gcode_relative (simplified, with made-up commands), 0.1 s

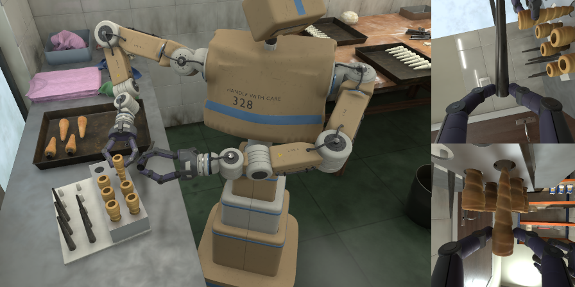R 372 -402 171, 91 28 -31, -29 96 2, 25, tips 0 -21 145, 0 21 146. L 451 -271 261, 22 -97 -6, 14 9 -99, 14, tips 0 14 145, 0 -16 146. Base. Camera 1025 70 863, -75 -19 -63, -24 97 0

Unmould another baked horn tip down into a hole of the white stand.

T1 G91 G1 X-0.1 Y0.3 Z-12.0 A0.0 B0.0 C0.0 S10.8
T2 G91 G1 X-1.8 Y0.9 Z-2.2 A-0.8 B3.9 C0.0 S0.0
